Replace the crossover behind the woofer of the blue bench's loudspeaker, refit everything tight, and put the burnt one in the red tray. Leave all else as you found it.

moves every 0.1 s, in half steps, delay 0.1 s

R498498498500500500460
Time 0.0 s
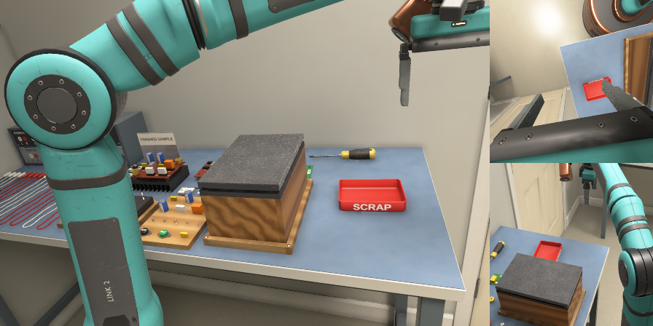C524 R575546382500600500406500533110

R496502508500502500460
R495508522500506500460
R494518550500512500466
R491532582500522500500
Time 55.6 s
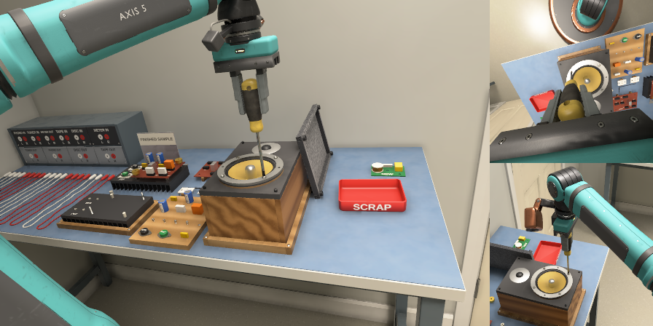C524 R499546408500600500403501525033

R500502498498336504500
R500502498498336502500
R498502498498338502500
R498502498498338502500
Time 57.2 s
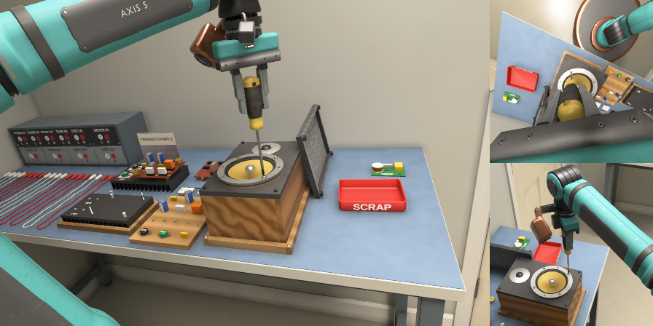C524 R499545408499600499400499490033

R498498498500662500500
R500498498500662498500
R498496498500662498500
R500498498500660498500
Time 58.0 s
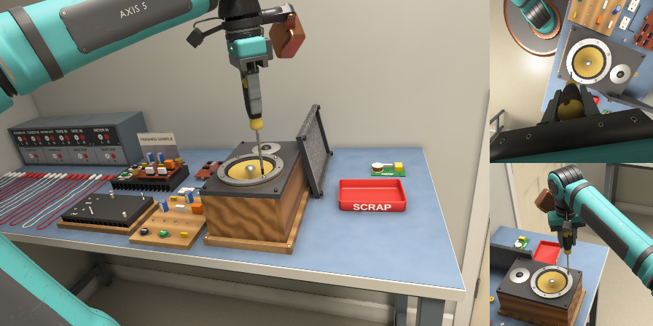C524 R499545408499600501488499599033

R500498498498662498500
R498498496498662498500
R498496498498662500500
R498496498500662500500
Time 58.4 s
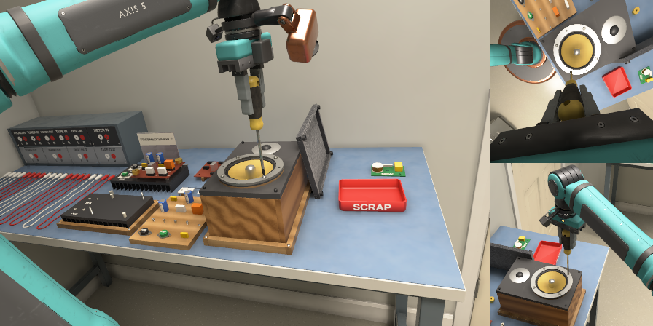C524 R499545408500600501566499576033

R500498498500662500500
R500498498500658500500
R500504498500624500500
R498510498500578500500
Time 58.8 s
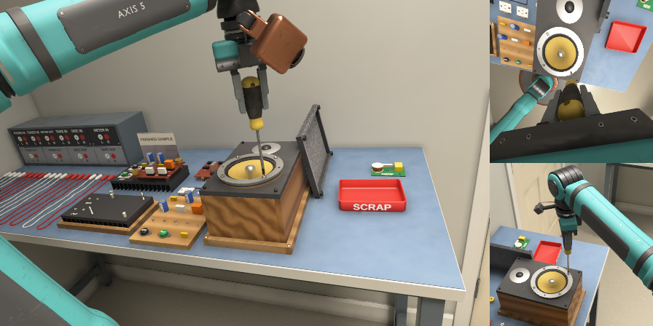C524 R499545408501600500600499503033

R498510498
hold
R500502498
hold
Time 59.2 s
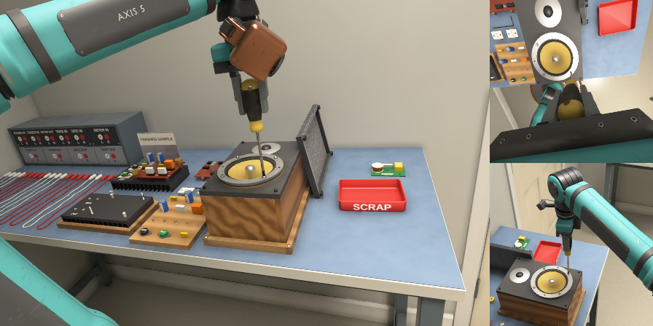C524 R499546408501600500598499479033

hold
R500502498500454502500
R500502498500408500500
R500502498500366500500
R498502498500348500500
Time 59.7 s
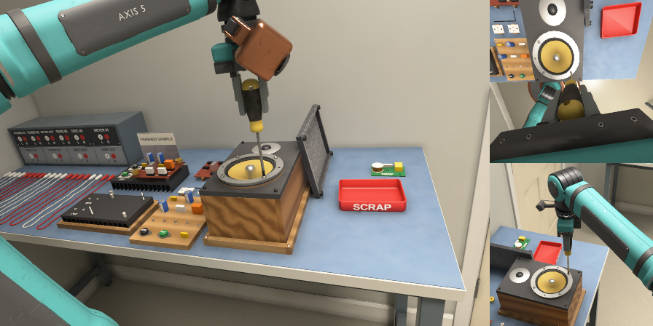C524 R499546408501600500600499502033

R498502498500340500500
R498502498500338500500
R498502498500336502500
R500502498500336502500
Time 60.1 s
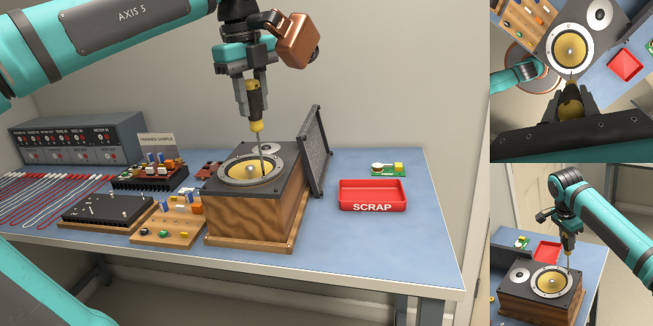C524 R499546408501600500575499566033

R500502498500336502500
R500502498500336502500
R498502498500336502500
R498502498500336502500
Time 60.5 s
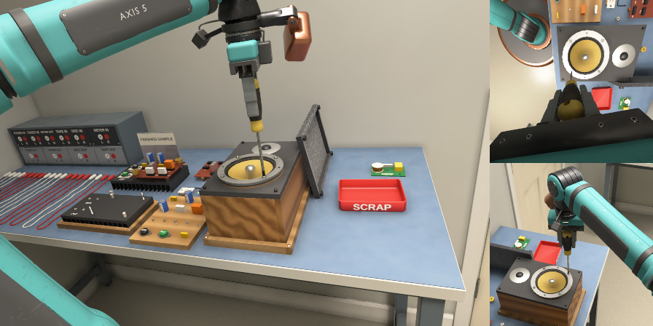C524 R499546408500600500492500600033

R498502496500338502500
R498502496500338502500
R498502496500336504500
R500502498500336504500
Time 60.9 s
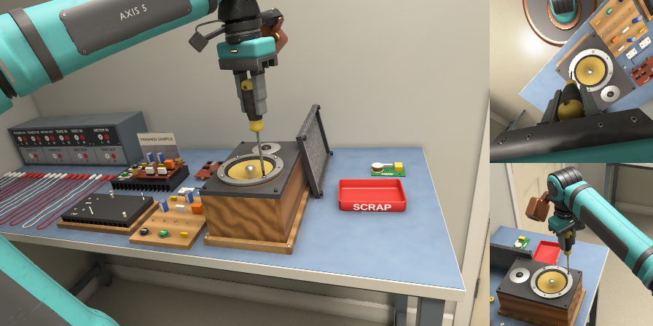C524 R499546408500600500422500562033

R500502498500336504500
R500502498500336502500
R498502498500336502500
R498502498500336502500
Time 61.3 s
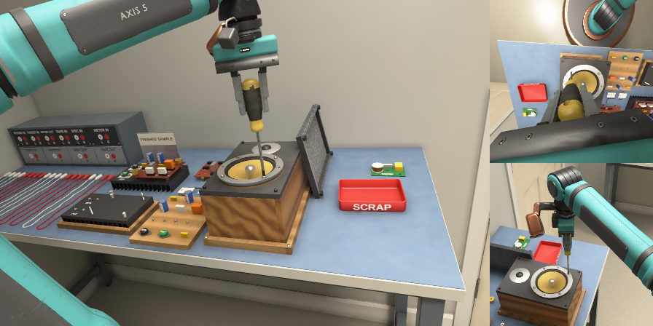C524 R499546408500600500400500494033

R498502498500336502500
R500502498498336502500
R500502498498342502500
R500496498498378502500
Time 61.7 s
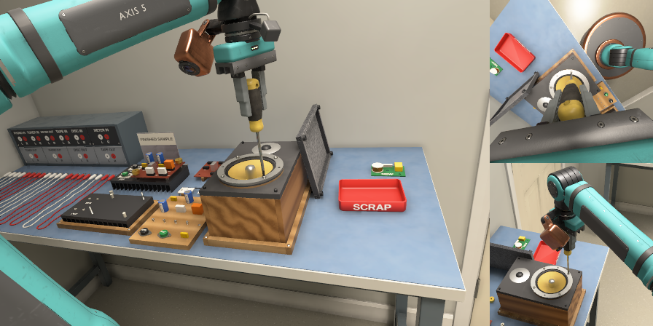C524 R499546408501600500437500422033

R500490498498428502500
R498488498500504500500
R498488496500574500500
R498492496500622500500
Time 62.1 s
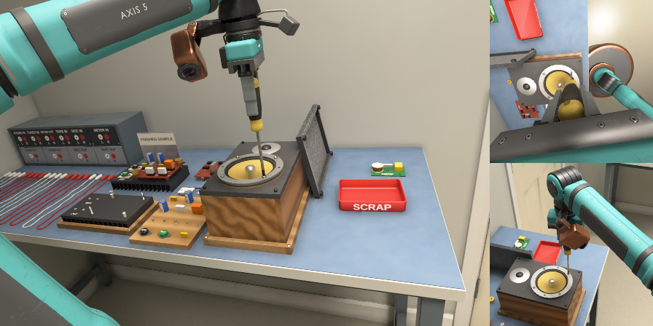C524 R499545408500600499476499403033

R498496498500648500500
R498498498500656500500
R498498498500658500500
R498498498500660498500
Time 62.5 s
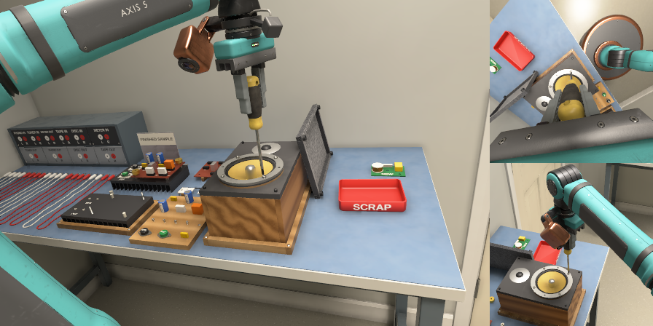C524 R499544408499600499418499443033

R500498498500660498500
R500498498500662498500
R500498498500662498500
R500498498500662498500
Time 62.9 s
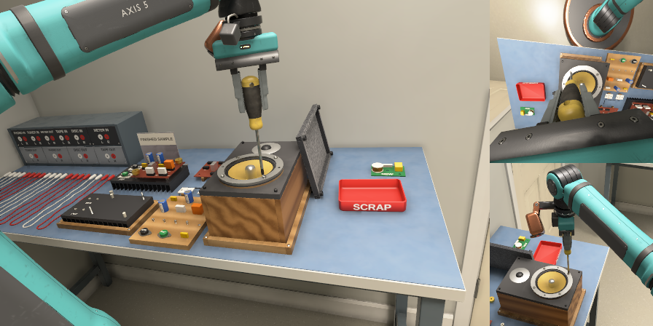C524 R499544408499600499401499511033

R498498498500662498500
R498498498500660498500
R498498498500660498500
R500496498500660500500
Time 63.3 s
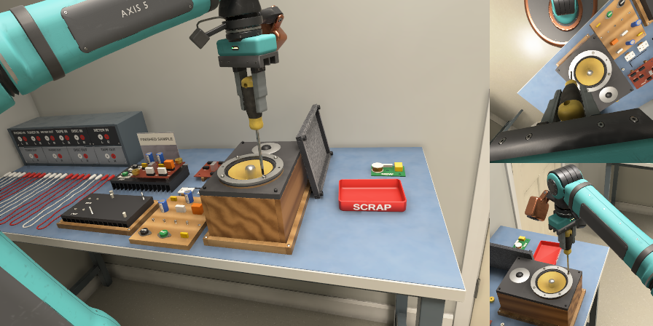C524 R499545408499600500441500581033

R500496498500662500500
R500496498500662500500
R500498498498662498500
R498498496498662498500
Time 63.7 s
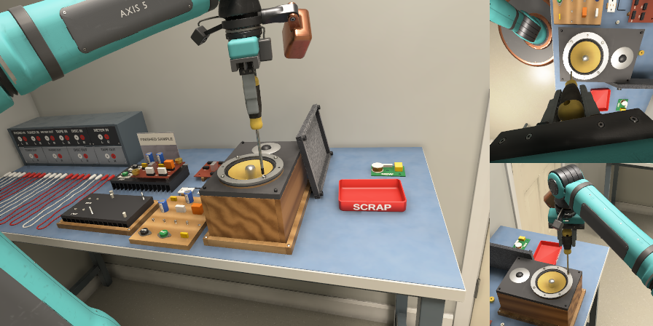C524 R499544408499600501520499598033

R498498498498662498500
R498498498500662500500
R500498498500660500500
R500498498500658500500
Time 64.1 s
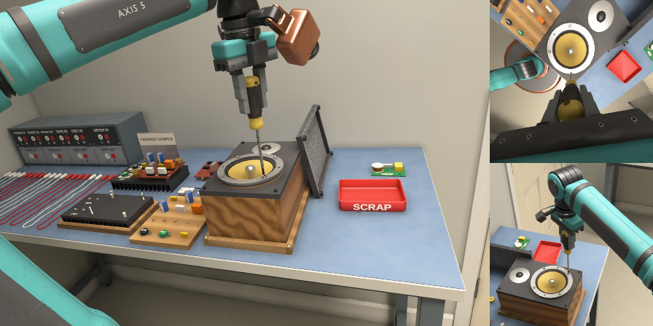C524 R499544408501600500586499552033

R500504498500624500500
R498510498500580500500
R498510498
hold
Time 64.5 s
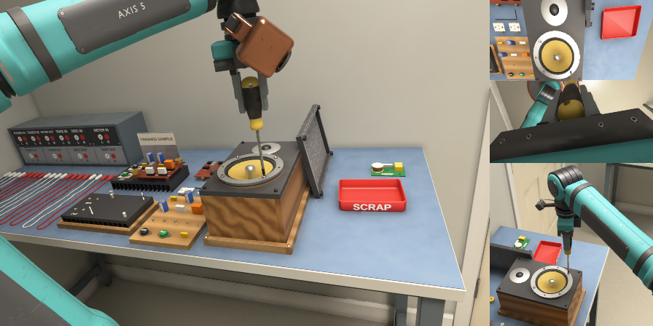C524 R499545408501600500599499485033

R500502498
R500502498
hold
hold
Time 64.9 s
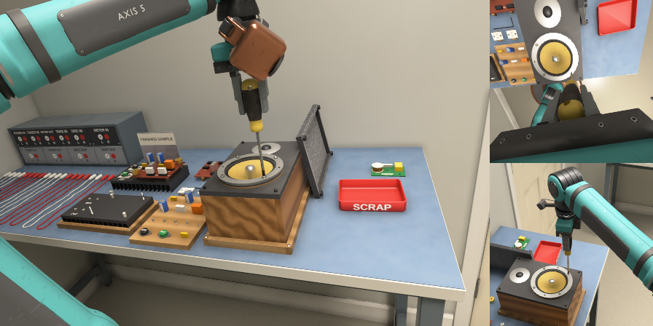C524 R499546408501600500598499478033

R500502498500454500500
R500502498500408502500
R500502498500366502500
R500502498500346502500
R498502498500340500500
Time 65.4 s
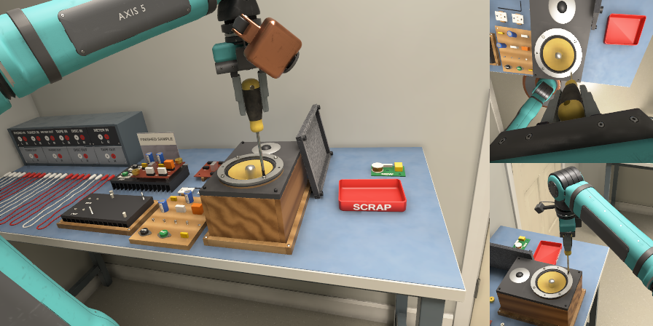C524 R499546408500600500598500520033

R498502498500338500500
R498502498500336500500
R498502498500336502500
R498502498500336502500
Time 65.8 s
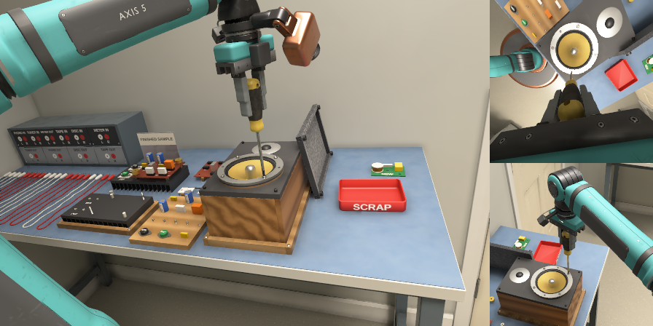C524 R499546408500600500561500579033

R498502498500336502500
R498502496500336502500
R498502496502336502500
R498502496500336502500
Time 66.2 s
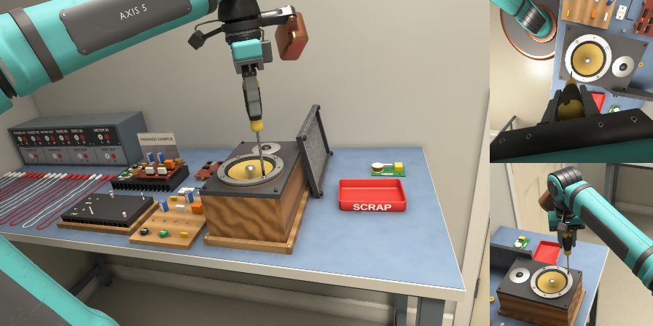C524 R499546408500600500472500596033

R498502498500336502500
R500502498500336502500
R500502498500336504500
R500502498500336504500
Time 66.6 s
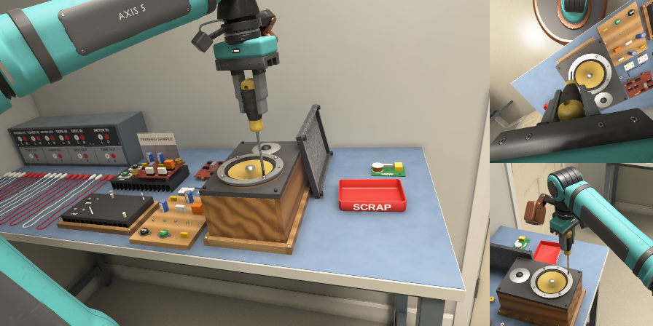C524 R499546408501600500415501553033

R500502498500336502500
R498502498500336502500
R498502498500336502500
R498502498498336502500
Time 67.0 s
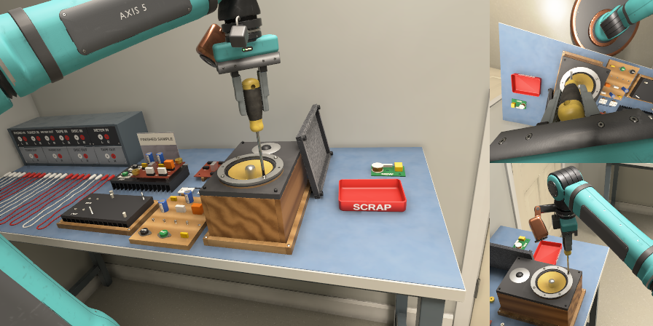C524 R499545408500600500407500464033

R500502498498336502500
R500502498498342502500
R500496498498378502500
R500490498498428502500
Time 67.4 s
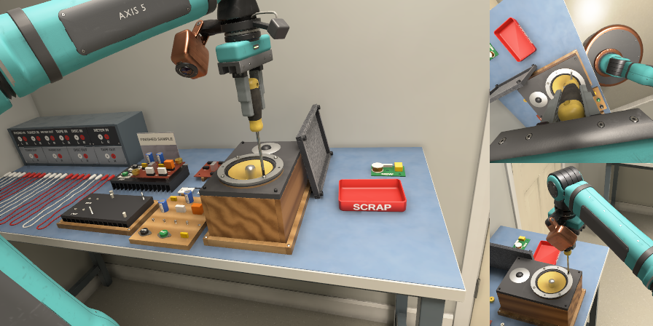C524 R499545408501600500454500411033

R498488498498504502500
R498488496500572500500
R498492496500622500500
R498496498500648498500
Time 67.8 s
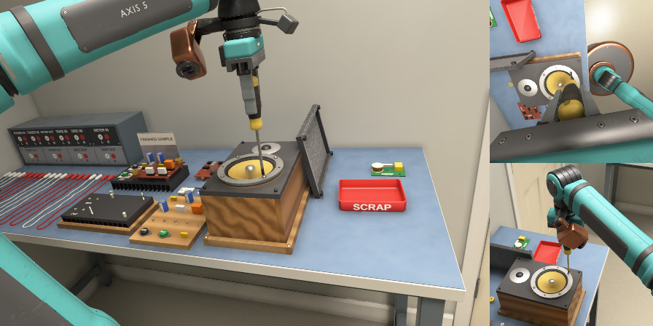C524 R499544408500600499471499404033

R498498498500656500500
R500498498500660500500
R500498498502660500500
R500498498500660498500
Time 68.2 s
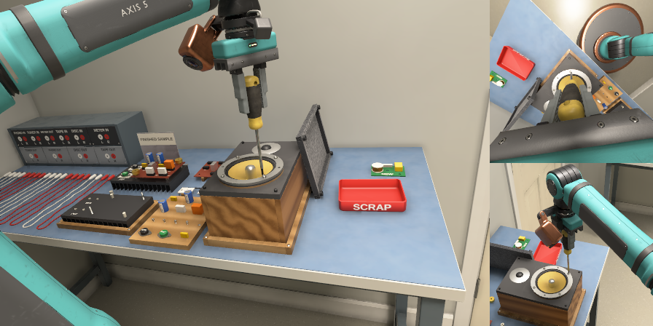C524 R499544408499600499413499451033

R498498498500660498500
R498498498500662498500
R498498498500662498500
R500496498500662498500
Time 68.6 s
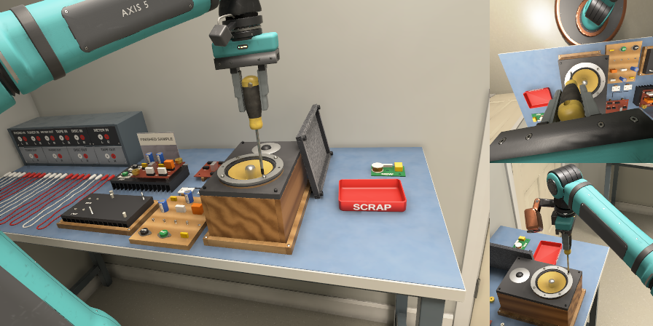C524 R499544408499600499405499531033

R500498498500662498500
R500498498500662498500
R498498498500662500500
R498498498500662500500
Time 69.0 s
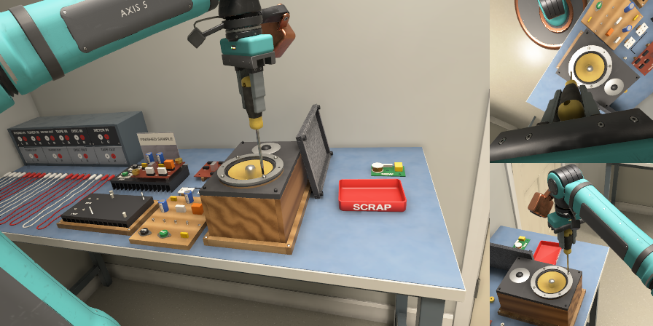C524 R499544408499600500459499591033

R498498498500662500500
R500498498498660500500
R500498498498660500500
R500496498498660500500
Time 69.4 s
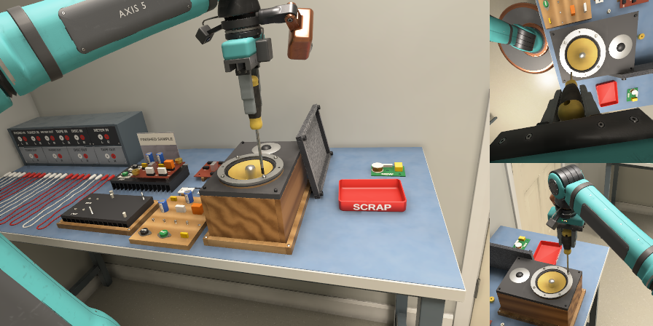C524 R499544408500600501549499587033

R500496498498662500500
R498496498500662500500
R498498498500658500500
R498504498500624500500
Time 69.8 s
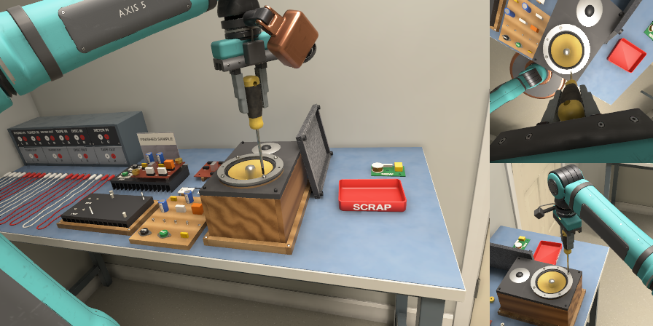C524 R499544408500600500594500533033

R500510496500578500500
R500512496500538500500
hold
hold
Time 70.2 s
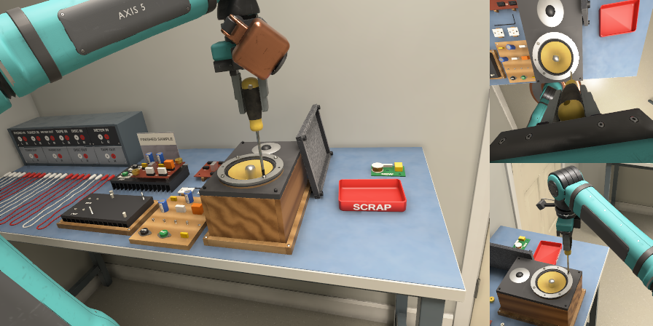C524 R499545408501600500598499481033

hold
hold
R500502500498454502500
R500502500498408502500
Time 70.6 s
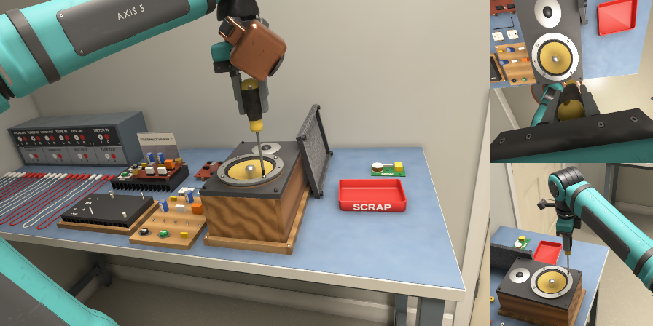C524 R499545408501600501598499481033

R500502500498366500500
R498502498500348500500
R498502498502340500500
R498502498502338502500
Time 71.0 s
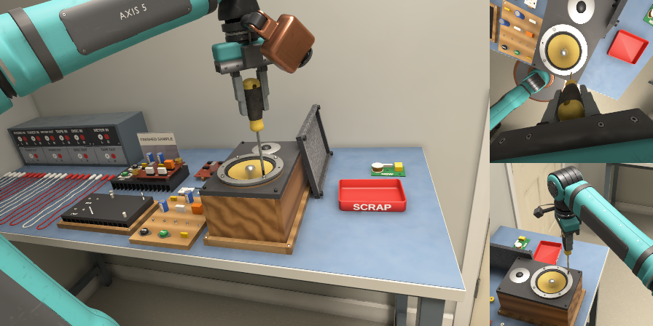C524 R499545408501600500587499548033

R498502498500336502500
R498502498500336502500
R498502498502336502500
R498502498502336502500
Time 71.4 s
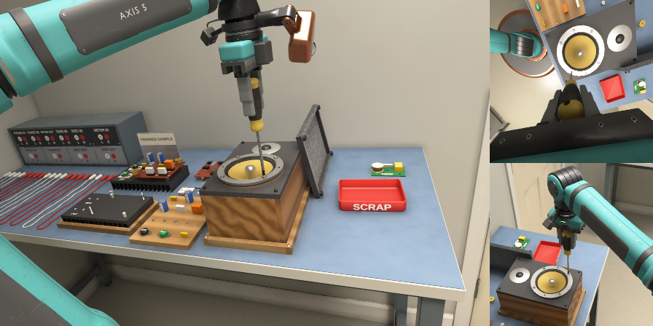C524 R499545408500600500533500594033

R498502498502336502500
R498502498500336502500
R498502498500336502500
R498502498500336502500
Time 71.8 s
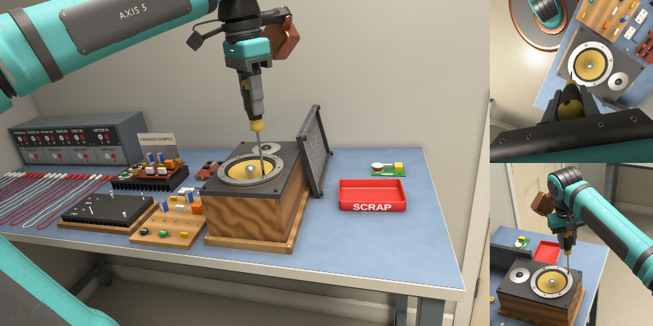C524 R499545408500600500444500583033

R498502498500336504500
R500502496500336504500
R500502498500336504500
R500502496500336504500
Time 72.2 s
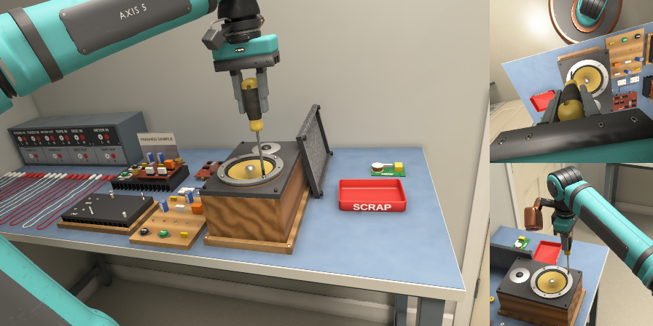C524 R499545408500600500401500515033

R498502498500336502500
R498502498500336502500
R498502498500336502500
R498502498498336502500
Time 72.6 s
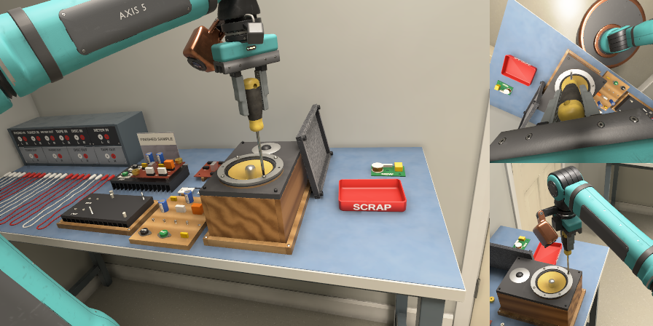C524 R499545408500600500416500446033

R500502498498342502500
R498496498498378502500
R500490498498428502500
R498488498498504502500
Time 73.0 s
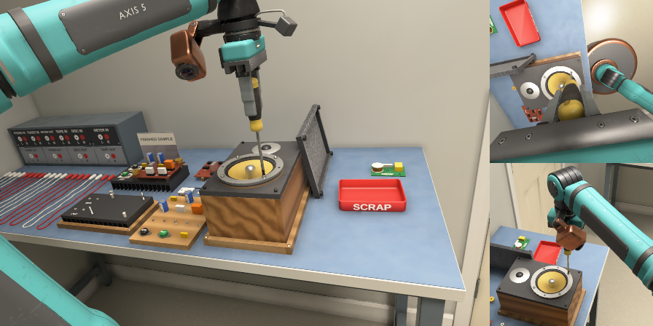C524 R499545408501600500475500403033

R498488496500572500500
R498492498500622500500
R500496498500646498500
R500498498500656500500
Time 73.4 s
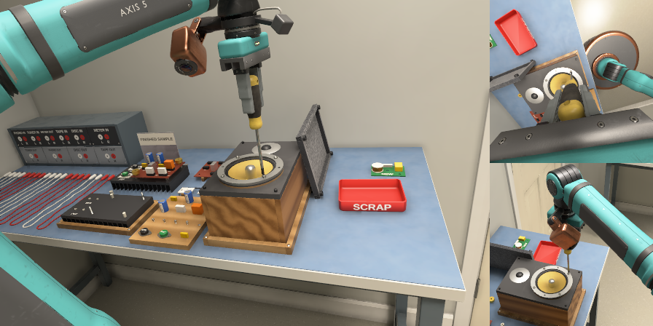C524 R499544408500600499447499415033

R500498498500658500500
R498498498502660500500
R498498498500662498500
R498498498500662498500
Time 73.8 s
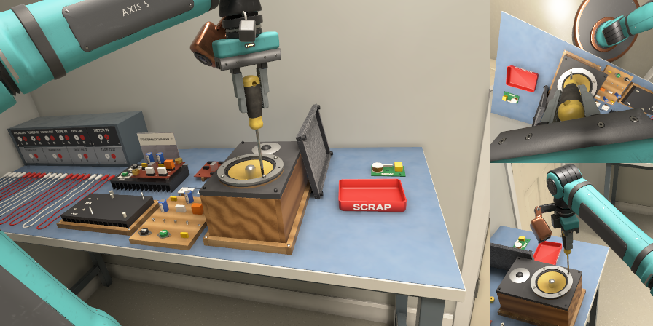C524 R499544408499600499402499480033

R498498498500662498500
R498496498500662498500
R498496498500662498500
R500496498500660498500
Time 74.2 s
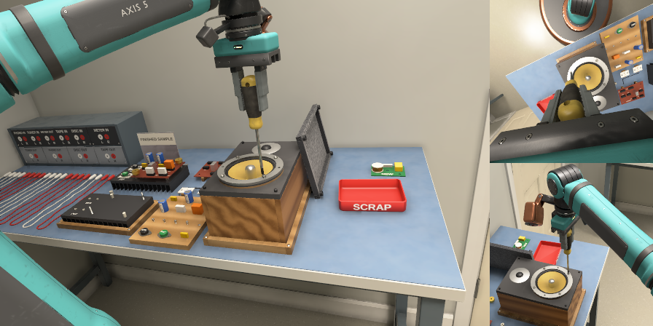C524 R499544408499600500419499559033

R500498498500660500500
R500498498500660500500
R500498496500662500500
R500498496498662498500
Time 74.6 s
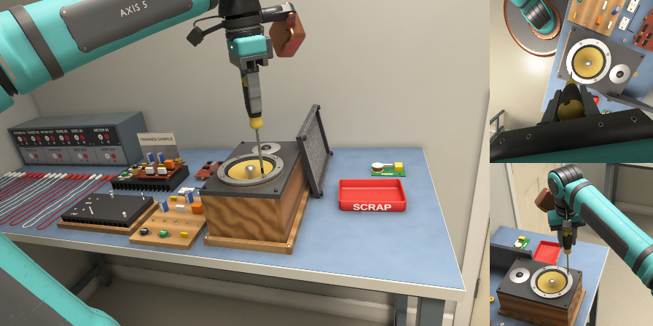C524 R499544408499600501499499600033

R500498496498662498500
R498498498498662500500
R498498498500662500500
R498498498500662500500
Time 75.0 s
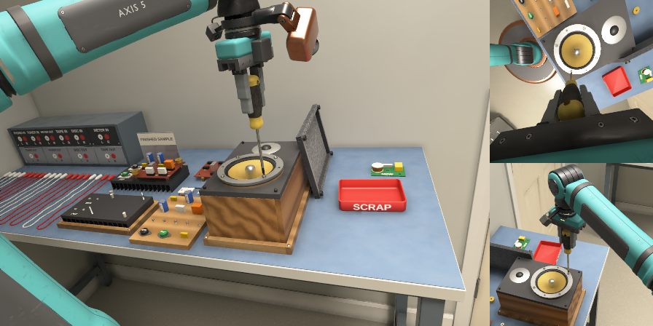C524 R499544408500600501573500568033

R500498498500662500500
R500498498500658500500
R500504498500624500500
R500510498500578500500
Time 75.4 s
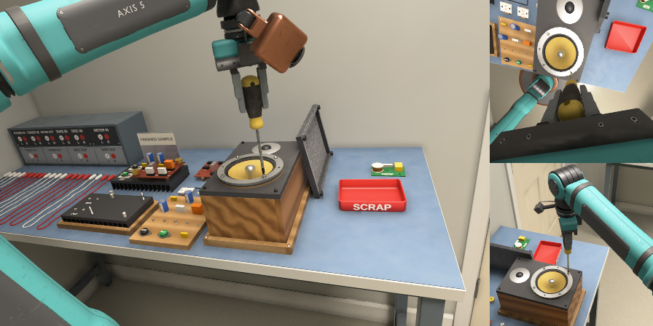C524 R499544408501600501600499503033

R498510498
hold
hold
R500502498
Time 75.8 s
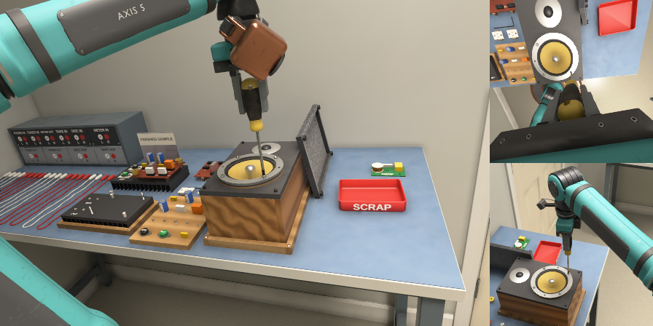C524 R499545408501600500598499479033

hold
hold
R500502498498454502500
R500502498500408500500
R500502498500366500500
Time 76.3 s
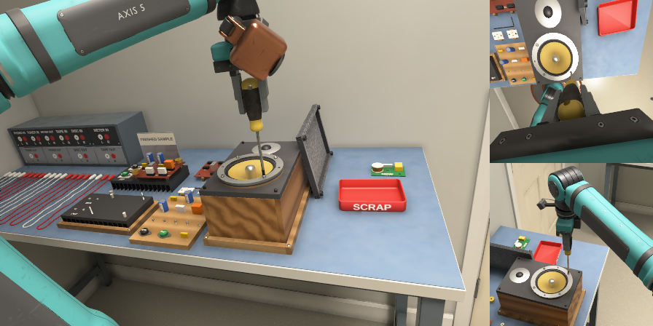C524 R499545408501600500599499486033

R498502498500348500500
R498502498500340500500
R498502498500338500500
R498502498500336502500
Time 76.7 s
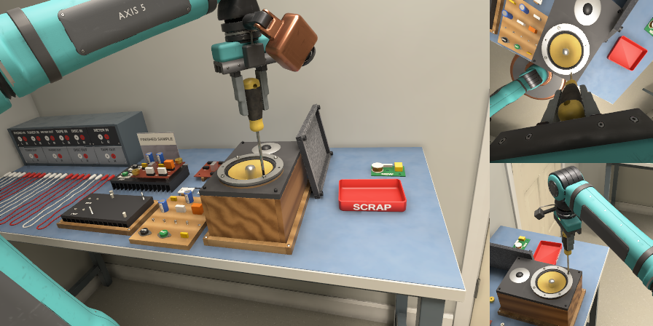C524 R499545408501600500587499549033

R498502498500336502500
R498502498500336502500
R498502498500336502500
R498502498500336502500
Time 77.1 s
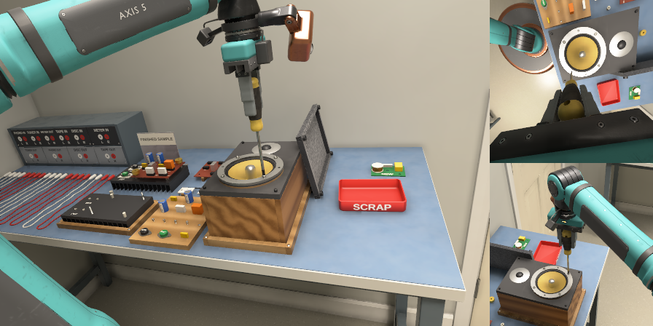C524 R499545408500600500523500597033

R498502498500336502500
R498502498500336502500
R500502496500336504500
R500502496500338504500
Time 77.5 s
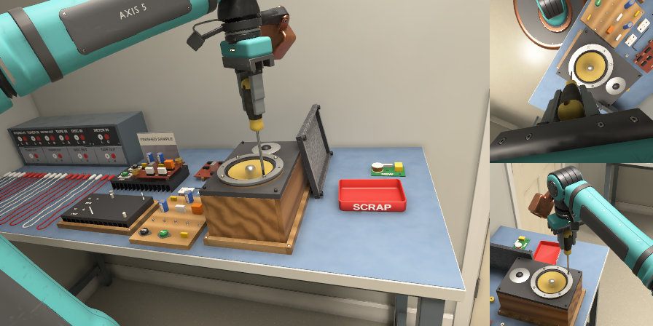C524 R499545408500600500444500583033

R500502496500338504500
R498502498500338502500
R498502498500336502500
R498502498500336502500
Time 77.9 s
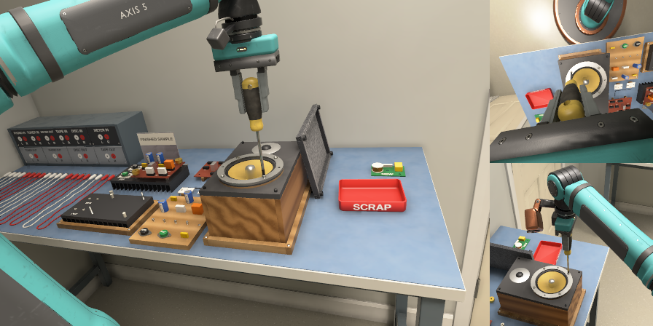C524 R499545408500600500401500515033

R500502498500336502500
R500502498500336502500
R500502498500336502500
R500500498498342502500
